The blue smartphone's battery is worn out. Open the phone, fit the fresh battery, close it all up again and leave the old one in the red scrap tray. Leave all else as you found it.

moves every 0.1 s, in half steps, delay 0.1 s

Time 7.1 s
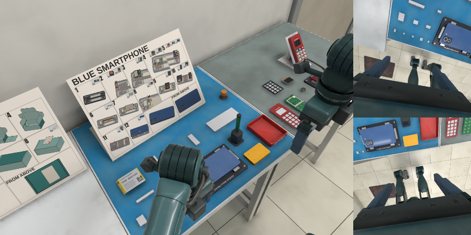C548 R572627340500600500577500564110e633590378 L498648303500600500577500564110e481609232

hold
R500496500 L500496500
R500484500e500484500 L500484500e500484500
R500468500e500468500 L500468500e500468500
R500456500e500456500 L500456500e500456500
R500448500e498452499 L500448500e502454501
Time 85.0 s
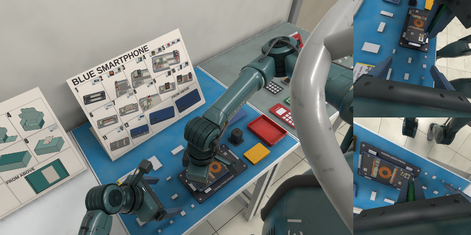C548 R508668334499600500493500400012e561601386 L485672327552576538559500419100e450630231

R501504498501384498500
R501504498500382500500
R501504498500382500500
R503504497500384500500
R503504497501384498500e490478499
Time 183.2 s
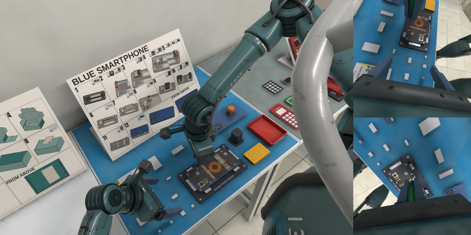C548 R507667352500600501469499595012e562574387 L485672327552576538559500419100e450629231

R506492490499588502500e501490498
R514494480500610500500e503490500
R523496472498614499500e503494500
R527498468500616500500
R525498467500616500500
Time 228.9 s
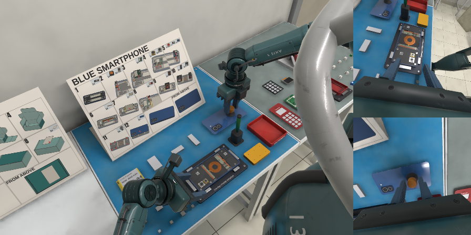C548 R541679411500600500581500558032e604588391 L505675335559569542558500419059e460639238

R500512500
hold
R500500500
R500500500500500500468
hold
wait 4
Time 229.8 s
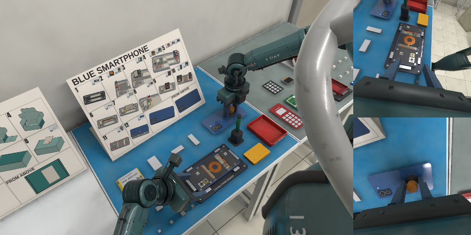C548 R541683411500600500581500558032e603589391 L505675335559569542558500419059e460639238

hold
hold
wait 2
R500502500
R500512500
R500520500499500502500
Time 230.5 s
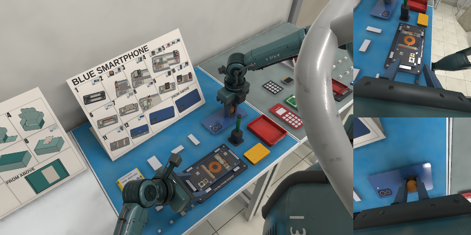C548 R541682411500600500581500558023e602589391 L505674335559569542558500419059e460639238

R502522501490500512500
R502520501481500523500
R503520503478500529500
R503518503480500530500
R503520503486500520500
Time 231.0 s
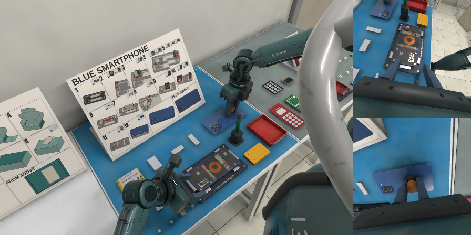C548 R541682411485598489580518557023e607590390 L505674335559569542558500419059e460639238

R502518501
R502504501
R500486500
R491466489504500495500
R478452476510500488500e491472505
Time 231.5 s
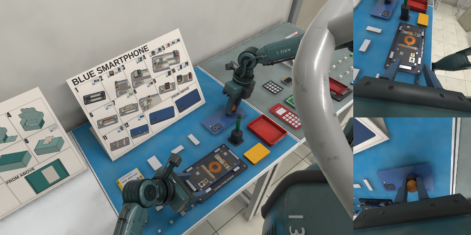C548 R541680411480597485579525556023e611591389 L505675335559569542558500419059e460639238

R462454458515500479500
R449464442519500474500
R445476428516500477500
R446482415511500483500
R450490404
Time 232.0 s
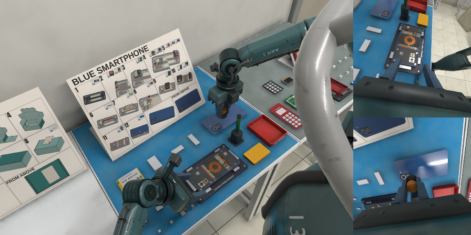C548 R528670395499600500581501559023e598584392 L505674335559569542558500419059e460639238

R457496396
R461500391e442498501
R461504391e435496500
R459510393
R458514394 L499500502501500498532
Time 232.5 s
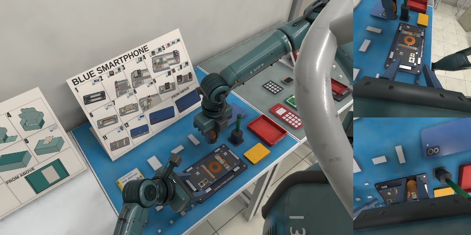C548 R518670369500600500581500558023e585584392 L505674335559569542558500419059e460639238

R460518399 L488504505506500492500
R463516407 L474500509512500486500
R474512434 L472502508511500483500
R485506464 L481502507509500486500
R493502486 L491500505
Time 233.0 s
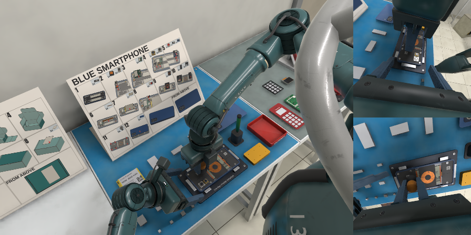C548 R510674347500600500581500558023e565588389 L500675337565560546558500419091e461640236

hold
hold
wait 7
L502502501
hold
hold
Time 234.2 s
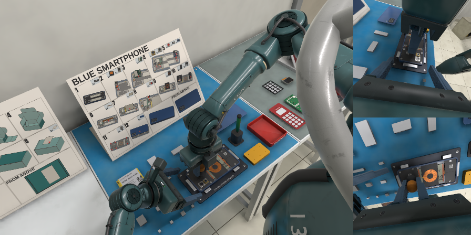C548 R509674346500600500581500558023e564588388 L500675337566559547558500419091e462641236

hold
L507504504500500500503
L515508510
L523514516500500500497
L523518519
L518516515
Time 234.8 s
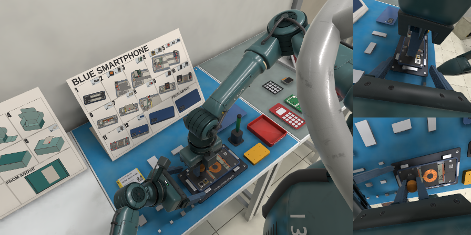C548 R509674346500600500581500558023e564588388 L503676339566559547558500419091e463642238

R500502500 L512510510500500500474
R499512502e496500499
R500522503
R500522503
R499516502
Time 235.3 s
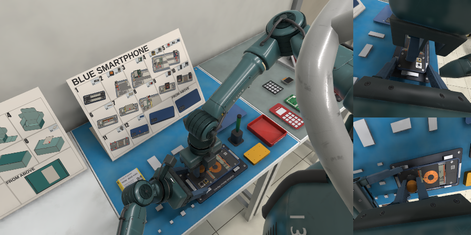C548 R509676347500600500581500558023e563589388 L506679342566559547558500419076e465643241

R499514502
R500514503
R502510501
hold
R500504500
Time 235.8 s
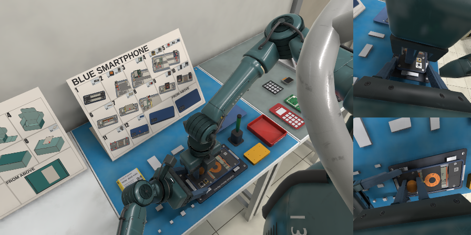C548 R509679347499600500581501558023e563591388 L506679342566559547558500419076e465643241

R499500502
R499496502
R499494502
R499492502
hold
R500496500
hold
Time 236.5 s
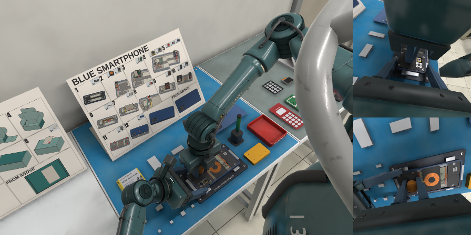C548 R509678347500600500581500558023e563590388 L506679342566559547558500419076e465643241

hold
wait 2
R506488502
R516478508
R533474523
R554478535
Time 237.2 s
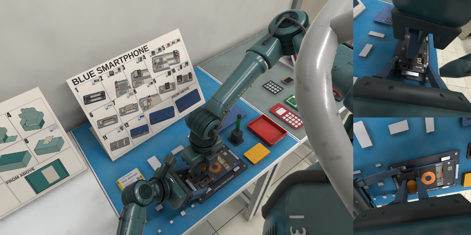C548 R511675348499600500581501559023e565589389 L506679342566559547558500419076e465643241

R580488538
R598498538
R604504538e613492508
R604506538
R600508537e624506486
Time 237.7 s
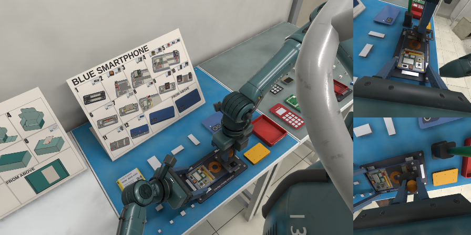C548 R534673358499600500581501559023e590586392 L506679342566559547558500419076e465643241

R597514537e627520473
R586524541e609518469
R569532542e584516468
R541532529501500498500e542516481
R518528513
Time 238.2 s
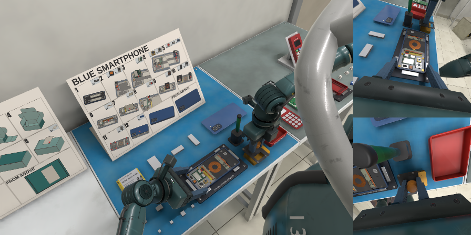C548 R556679368499600500581501558023e619589386 L506679342566559547558500419076e465644241

R503524503
R500524500501500498500
R498520499507500488500
R498520499515500476500
R498518499519500471500
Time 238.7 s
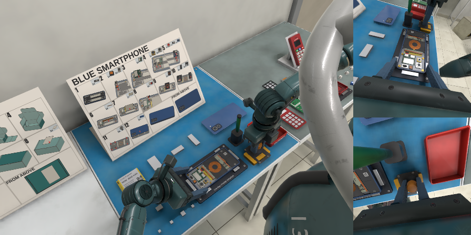C548 R557681369508600506581490558023e615591388 L506679342566559547558500419076e465643241

R498518499520502473500
R498520499514502480500
R500518500
R500506500
R498490499
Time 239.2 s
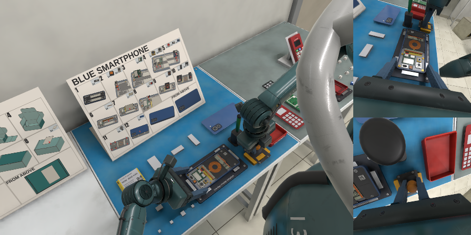C548 R556680369521597515579474556023e604592391 L506679342566559547558500419076e465643241

R492474494497500503500
R483460489495500509500e516476500
R467468480487500518500 L500500500
R449484473482500524500
R440492468482500524500
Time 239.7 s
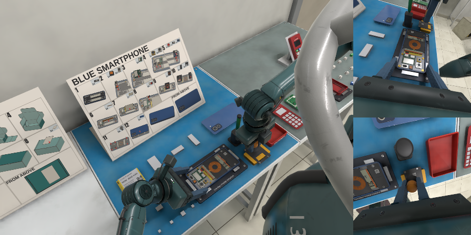C548 R551674366512599509580485558023e607589390 L506679342566559547558500419076e465643241

R433494468486500520500
R420498467491500511500
R409500465496500505500
R412502465
R428504468e413504501
